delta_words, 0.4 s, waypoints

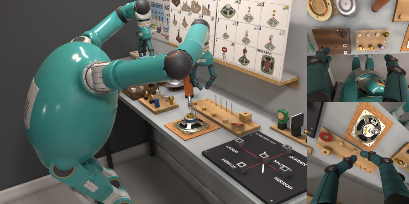R 152 539 1392, 3 100 2, -88 2 47, 24, tips 0 -10 146, 12 13 146, -12 49 146. L -78 484 1701, -1 100 0, 37 0 -93, 126, tips 0 75 145, 12 -74 147, -12 -74 147. Base. Camera 1527, -4 39 92, 99 10 0

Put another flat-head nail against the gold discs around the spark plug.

R right 53 down 55 away 106 cw 28 tipleft 2t500500500i500500500m500500500 L right 0 tipaway 0
